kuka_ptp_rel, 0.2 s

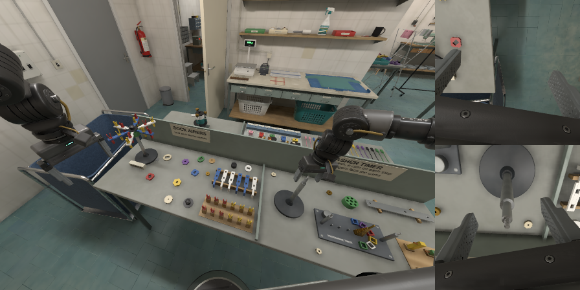R joints 104 61 -116 114 -75 0 149, 442 -420 1098, 1 0 -100, 12 99 0, 79. L joints 135 47 -126 119 -76 25 -151, 450 352 1270, 0 0 -100, -81 59 0, 110. Torso joints 922. Base. Camera 133 -9 1623, 72 -7 -69, -10 -99 0

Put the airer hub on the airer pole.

R: PTP_REL {A1 9.87, A2 2.08, A3 -6.30, A4 -0.85, A5 -1.13, A6 4.94, A7 -3.93}
L: PTP_REL {A1 -0.05, A2 -0.38, A3 0.16, A4 -0.02, A5 0.04, A6 0.13, A7 0.34}
